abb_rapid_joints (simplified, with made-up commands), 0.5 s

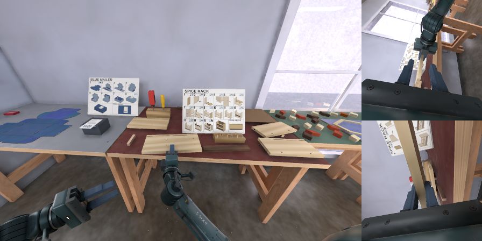R joints 11 -1 -37 100 -66 -50 -26, 556 -60 857, 99 -13 -1, -1 1 -100, 16. L joints 85 74 -128 117 -144 -41 -66, 384 157 877, 35 -94 0, 0 -1 -100, 36. Torso joints 306. Base. Head -11 29. Camera 119 -17 1260, 86 -16 -49, -19 -98 0
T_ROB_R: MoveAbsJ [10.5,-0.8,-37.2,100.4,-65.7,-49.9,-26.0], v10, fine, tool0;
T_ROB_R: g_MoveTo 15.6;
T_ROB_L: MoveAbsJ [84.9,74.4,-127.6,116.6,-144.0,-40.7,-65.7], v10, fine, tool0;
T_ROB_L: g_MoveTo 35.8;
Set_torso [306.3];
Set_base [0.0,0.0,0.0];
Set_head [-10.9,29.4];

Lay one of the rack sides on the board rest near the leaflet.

T_ROB_R: MoveAbsJ [11.8,-1.6,-39.5,88.9,-77.4,-55.3,-10.7], v100, fine, tool0;
T_ROB_R: g_MoveTo 0.0;
T_ROB_L: MoveAbsJ [84.8,74.4,-127.6,116.6,-143.9,-40.8,-65.9], v10, fine, tool0;
Set_torso [307.2];
